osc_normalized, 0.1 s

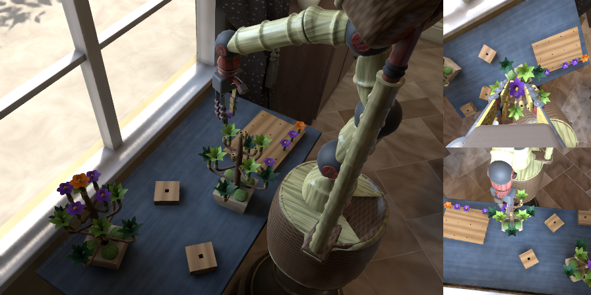R 440 -2 446, -1 -1 -100, -34 -94 1, 34. Base. Camera -83 839 1390, 36 -56 -75, -82 -56 3

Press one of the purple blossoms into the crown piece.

[-0.013, 0.030, -0.014, 0.000, 0.000, 0.000, 0.55, 0.000, 0.000, 0.000]
